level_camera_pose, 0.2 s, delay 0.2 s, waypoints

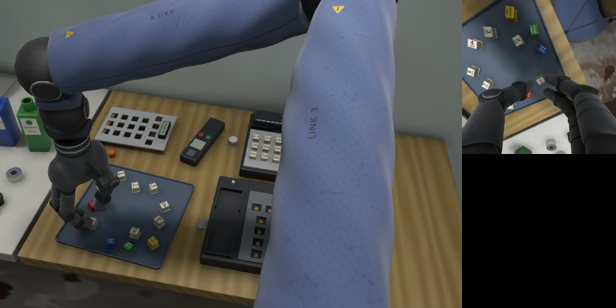R -241 747 564, 0 100 0, -70 0 -71, 17, tips 0 -21 177, 15 19 178, -15 19 179. Base. Camera 806, 4 71 70, 100 -6 0
R440687391500600500430500429017t500500500i500500500m500500500 B500500500

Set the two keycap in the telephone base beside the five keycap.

R440690391500600500430500429017i500499500
